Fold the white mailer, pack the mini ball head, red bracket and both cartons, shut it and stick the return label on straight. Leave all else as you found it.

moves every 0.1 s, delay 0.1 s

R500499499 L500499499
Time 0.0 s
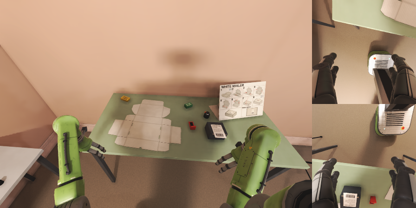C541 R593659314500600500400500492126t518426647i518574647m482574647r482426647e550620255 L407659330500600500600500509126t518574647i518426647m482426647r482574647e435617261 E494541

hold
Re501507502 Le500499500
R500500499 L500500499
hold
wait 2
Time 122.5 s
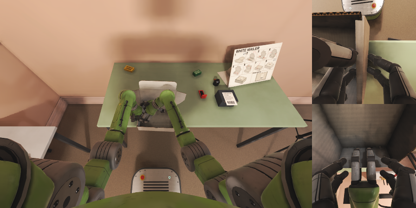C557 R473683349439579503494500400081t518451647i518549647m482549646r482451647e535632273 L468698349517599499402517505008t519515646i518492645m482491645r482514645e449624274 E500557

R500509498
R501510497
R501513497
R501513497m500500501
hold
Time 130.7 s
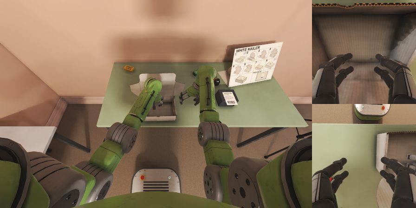C557 R551671366486599500401486501081t518451647i518549647m482549646r482451646e550616289 L489678369504599511400504501054t519535647i518465647m482466646r482534646e461613289 E500557

L476470491488500497500
L490488496494500499500
hold
hold
hold
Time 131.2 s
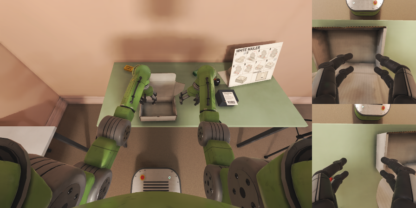C557 R551672366486599500401486501081t518451647i518549647m482549646r482451646e550616289 L483671366507600500400507501053t519535647i518465647m482466646r482534646e458608291 E500557

hold
L498499499
hold
hold
hold
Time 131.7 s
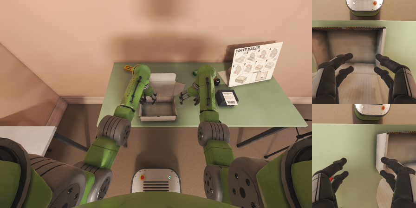C557 R551672366486599500401486501081t518451647i518549647m482549646r482451646e550616289 L483670366507600500400507501053t519535647i518465647m482466646r482534646e458608292 E500557

Rt500504499i500496500m500496500r500504500 L489499472500496501500t500505500i500495500m500494501r500506501
Ri500493500m500493500r500508500 L479499445500492503500t500511500i500489500m500488501r500511501
Rt500501500i500498500m500498500r500503500 L473500431500490503500t500511500i500489500r500511500
Rt500500501i500496500m500496500r500504500 L473499431499490503500
Rt500508500i500487499m500487499r500512499 L473501432498490504500
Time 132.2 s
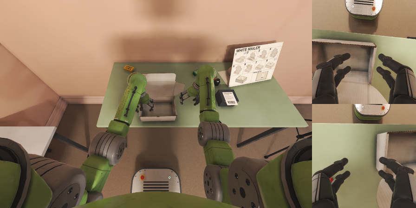C557 R551671366486599500401486501074t518454646i518545647m482545646r482456646e550616289 L474670346504600502401504490073t519545647i518456647m482456647r482544647e451612266 E500557

Rt500499500i500498500m500498500r500501500 L476501439498491504500
Rt500500499i500503500m500503500r500496500 L485501461498494502500
Rt500497500 L494500485
hold
hold
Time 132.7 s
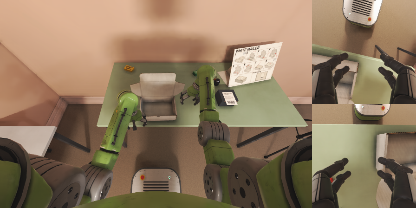C557 R551672366486599500401486501072t518455646i518543647m482544646r482456646e550616290 L466670326500600501402501480076t519546647i518454647m482454647r482546647e447611251 E500557

hold
L500499498
hold
R499498498 L500500498
hold
